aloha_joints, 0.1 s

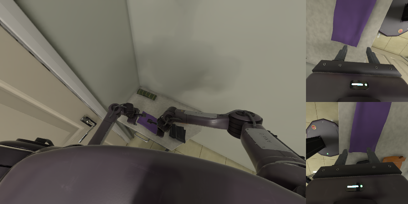R joints 55 19 -102 89 -55 -37 68, 361 -4 879, 13 8 -99, 99 -13 12, 60. L joints -2 14 -6 90 -60 -69 -30, 414 183 879, 10 -10 -99, -98 13 -12, 60. Torso joints 934. Base. Head 9 57. Camera 125 11 1631, 53 8 -84, 15 -99 0
[-0.043, 0.244, -0.110, 1.577, -1.049, -1.202, -0.532, 0.55, 0.957, 0.328, -1.785, 1.554, -0.962, -0.650, 1.186, 0.55, 0.934, 0.000, 0.000, 0.000, 0.152, 0.998]

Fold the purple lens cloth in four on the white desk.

[-0.028, 0.154, -0.055, 1.556, -1.075, -1.318, -0.432, 0.56, 1.002, 0.325, -1.774, 1.488, -0.974, -0.497, 1.026, 0.57, 0.934, 0.000, 0.000, 0.000, 0.153, 0.998]
